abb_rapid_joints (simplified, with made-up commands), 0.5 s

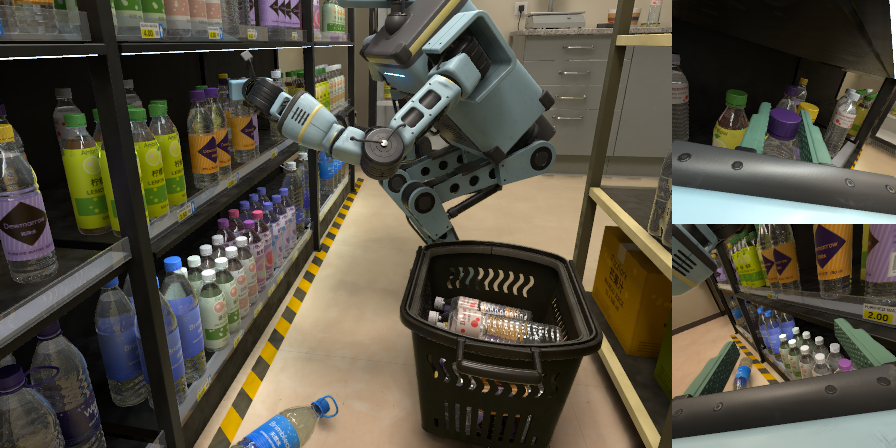R joints 27 2 -36 129 -11 -24 0, 484 20 548, 86 52 -4, 52 -86 1, 110. L joints 95 22 -35 89 111 -41 -54, 694 16 748, 29 -95 11, -96 -29 1, 31. Torso joints 70. Base. Camera 742 1393 843, -21 -91 -35, -97 23 -2
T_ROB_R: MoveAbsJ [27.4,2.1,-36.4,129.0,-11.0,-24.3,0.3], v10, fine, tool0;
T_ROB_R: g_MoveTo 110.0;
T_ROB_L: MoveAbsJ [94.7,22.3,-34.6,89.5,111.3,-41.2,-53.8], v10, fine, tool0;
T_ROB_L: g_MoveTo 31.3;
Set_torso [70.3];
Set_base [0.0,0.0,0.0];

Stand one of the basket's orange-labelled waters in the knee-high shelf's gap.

T_ROB_L: MoveAbsJ [94.2,22.4,-34.4,89.8,111.4,-41.1,-54.2], v10, fine, tool0;
T_ROB_L: g_MoveTo 21.4;
Set_base [0.0,-0.1,0.0];
